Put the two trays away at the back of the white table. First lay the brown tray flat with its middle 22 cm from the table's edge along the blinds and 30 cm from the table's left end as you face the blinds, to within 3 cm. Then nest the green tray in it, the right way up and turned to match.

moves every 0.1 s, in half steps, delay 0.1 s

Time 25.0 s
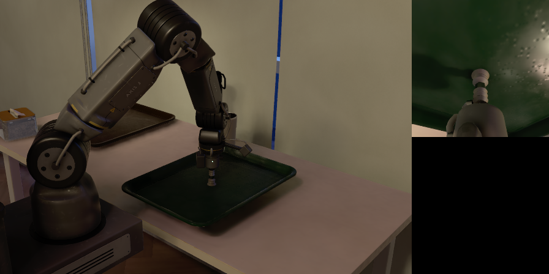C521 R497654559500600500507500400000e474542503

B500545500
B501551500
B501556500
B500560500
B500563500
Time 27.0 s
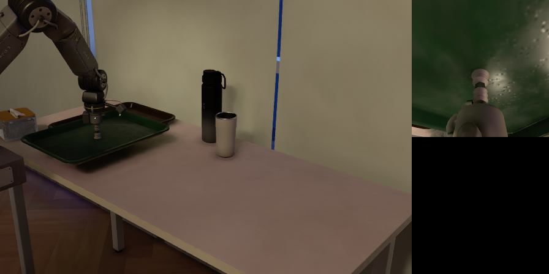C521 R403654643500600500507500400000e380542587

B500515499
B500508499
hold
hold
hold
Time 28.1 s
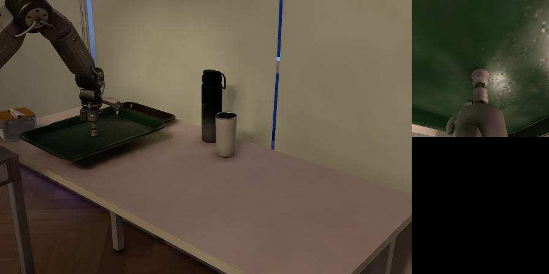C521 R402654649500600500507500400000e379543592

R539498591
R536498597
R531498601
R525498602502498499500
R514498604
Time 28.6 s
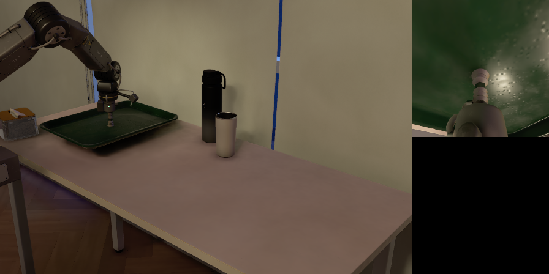C521 R412654674499600499506499400000e385557607

R503498604
R488504594
R476512583
R470520563
R469530545
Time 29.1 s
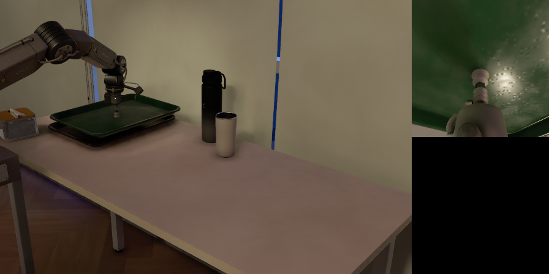C521 R411656701500600500507500400000e382573626

R480534524
R490534511
R497526502
R497518499
R500508500
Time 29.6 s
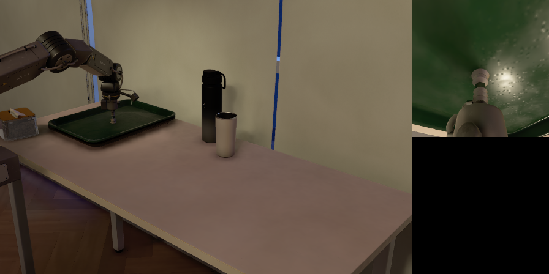C521 R406666708500600500507500400000e380581632

hold
hold
R500504500500500500530
hold
hold
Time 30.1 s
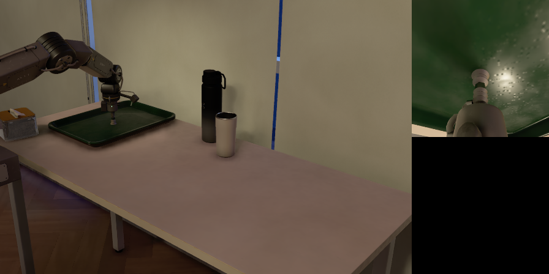C521 R406666708500600500508500400000e380581632

hold
hold
hold
R500498500
R500484500
R500468500
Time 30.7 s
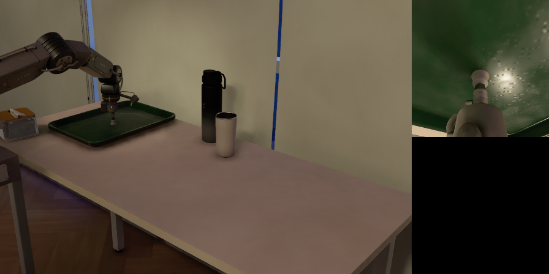C521 R406666708500600500508500400040e380581632

R499448498507500496500
R499432498515500491500
R498430497522500486500e500426458
R499438498526500482500e495426454
R498442497528500480500
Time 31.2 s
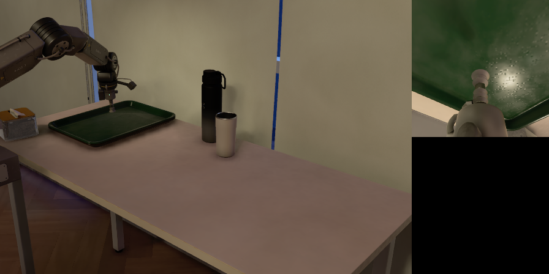C521 R406650707509599513508512401040e379563623

R497444495529500482500
R497446495529500482500
R495448491527500483500
R492448486527500483500
R490450483526500482500
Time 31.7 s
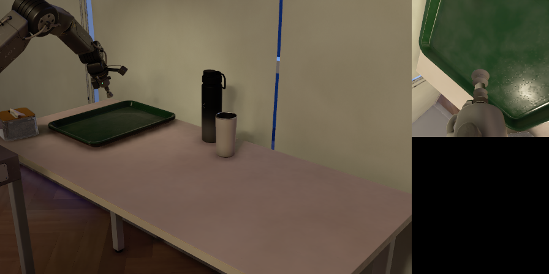C521 R405635705525589539512537408040e370545613

R483458475523500484500
R478470469519500488500
R481484469510500494500
R484496477503500498500
R493502488
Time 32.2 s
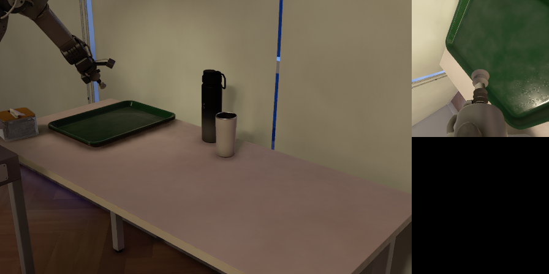C521 R400626698535577553517550415040e354533610

hold
hold
hold
hold
hold
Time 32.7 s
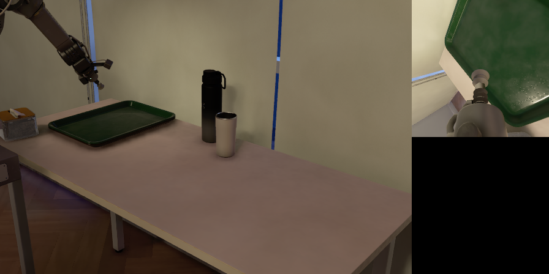C521 R400627697535577553517550415040e354532610

hold
hold
hold
hold
hold
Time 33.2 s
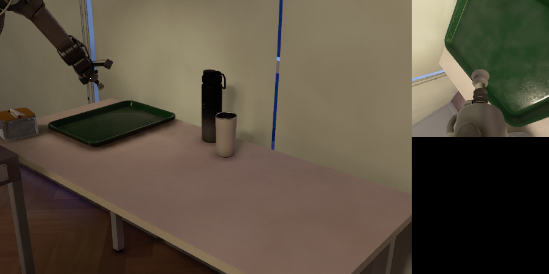C521 R400627697535577553517550415040e354532610

done
